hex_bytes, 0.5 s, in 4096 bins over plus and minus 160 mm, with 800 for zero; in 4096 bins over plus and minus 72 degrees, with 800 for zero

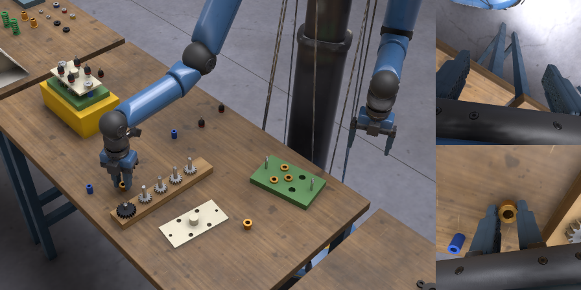R -275 1187 1110, 0 100 0, 95 0 -31, 24. L 442 1119 1196, 0 100 0, 95 0 -32, 94. Base. Camera 1215, 0 68 73, 100 0 0

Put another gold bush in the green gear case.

89EA3650D8047FC7F2FF2800800800800800800000800800800
